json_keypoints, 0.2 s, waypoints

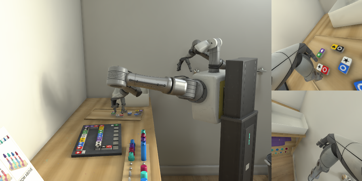R 547 -423 1061, 0 0 -100, 100 0 0, 104, tips 9 -10 133, 25 112 135, 7 113 135, -11 113 131. L 606 277 849, 0 1 -100, -99 -17 0, 27, tips 14 -20 134, 16 -80 136, 7 -47 80, -11 -43 71. Base. Camera -694 1424 1349, 69 -70 -20, -72 -70 -2
{"right": {"points": [547.0, -423.6, 1181.1, 484.9, -423.4, 1061.3, 608.6, -423.4, 1061.0], "thumb": [8.8, -10.0, 133.1], "index": [24.9, 112.3, 134.9], "middle": [6.5, 112.7, 135.3], "ring": [-11.4, 113.1, 131.3]}, "left": {"points": [605.9, 276.3, 969.5, 582.4, 273.3, 849.5, 628.7, 281.1, 849.4], "thumb": [13.6, -20.3, 134.3], "index": [16.0, -79.7, 135.7], "middle": [7.0, -47.3, 79.6], "ring": [-10.7, -43.4, 70.9]}, "base": [0.0, 0.0, 0.000]}

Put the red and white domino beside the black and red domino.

{"right": {"points": [547.5, -424.2, 1180.6, 485.5, -424.0, 1060.7, 609.2, -424.0, 1060.5]}, "left": {"points": [607.0, 278.1, 969.7, 588.2, 288.1, 849.7, 626.4, 268.5, 849.8], "thumb": [14.1, -24.3, 134.5], "index": [16.2, -76.0, 135.6], "middle": [7.0, -47.3, 79.8], "ring": [-10.8, -43.7, 70.5]}, "base": [0.0, 0.0, 0.001]}
